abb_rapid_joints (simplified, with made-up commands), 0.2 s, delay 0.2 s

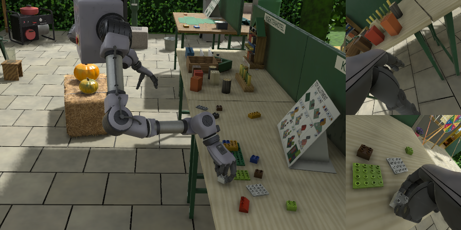R joints -14 40 100 3 -70 74, 385 -560 32, 0 0 -100, 52 -86 0, 25, tips 15 26 124, 22 67 125, 5 66 125, -11 40 59, -27 38 54. L joints -39 59 111 24 -30 37, 344 484 26, 0 0 -100, -100 0 0, 96, tips 15 12 123, 26 -105 124, 5 -106 125, -16 -106 122, -40 -102 103. Torso joints 490. Base. Camera -201 -1657 819, 29 87 -40, 95 -30 4
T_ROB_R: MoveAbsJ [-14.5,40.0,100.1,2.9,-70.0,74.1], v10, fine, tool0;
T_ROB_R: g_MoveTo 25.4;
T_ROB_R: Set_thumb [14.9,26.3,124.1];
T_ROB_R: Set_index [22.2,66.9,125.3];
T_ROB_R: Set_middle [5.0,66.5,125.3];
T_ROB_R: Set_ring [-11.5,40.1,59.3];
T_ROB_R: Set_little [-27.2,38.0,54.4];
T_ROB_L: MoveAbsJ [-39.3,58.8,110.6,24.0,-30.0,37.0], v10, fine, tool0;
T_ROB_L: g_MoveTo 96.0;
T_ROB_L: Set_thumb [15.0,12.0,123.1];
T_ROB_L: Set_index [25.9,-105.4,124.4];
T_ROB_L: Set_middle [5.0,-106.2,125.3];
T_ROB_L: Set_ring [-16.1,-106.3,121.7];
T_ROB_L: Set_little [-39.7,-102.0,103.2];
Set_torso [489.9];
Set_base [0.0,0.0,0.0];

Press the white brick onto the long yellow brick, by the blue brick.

T_ROB_R: MoveAbsJ [-9.7,35.7,107.4,2.3,-76.5,63.4], v300, fine, tool0;
T_ROB_R: g_MoveTo 10.9;
T_ROB_R: Set_thumb [18.9,59.3,110.9];
T_ROB_R: Set_index [21.3,49.4,120.1];
T_ROB_R: Set_middle [5.0,48.8,118.1];
T_ROB_R: Set_ring [-11.5,41.9,56.0];
T_ROB_R: Set_little [-27.3,39.2,51.4];
T_ROB_L: MoveAbsJ [-39.4,59.2,110.5,23.9,-29.8,37.3], v10, fine, tool0;
Set_base [0.0,0.1,0.0];
